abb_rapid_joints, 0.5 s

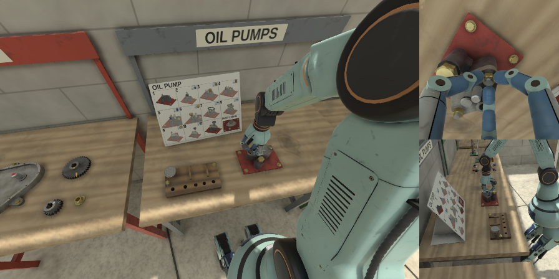R joints 13 9 123 3 39 -18, 358 -84 81, 0 0 -100, 100 5 0, 16, tips 0 -17 146, 13 8 145, -13 7 145. Torso joints 243. Base. Camera 47 191 633, 59 -16 -79, -25 -97 0
MoveAbsJ [12.7,9.4,122.9,3.2,38.7,-17.9], vmax, fine, tool0;
g_MoveTo 15.7;
Set_thumb [0.0,-16.5,145.6];
Set_index [13.4,8.3,145.1];
Set_middle [-13.4,7.4,145.0];
Set_torso [242.8];
Set_base [0.0,0.0,0.0];

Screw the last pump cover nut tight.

MoveAbsJ [12.7,9.4,123.0,3.3,38.6,-68.2], vmax, fine, tool0;
g_MoveTo 14.2;
Set_thumb [0.0,-14.5,146.5];
Set_index [13.3,7.7,147.0];
Set_middle [-12.8,7.0,146.8];
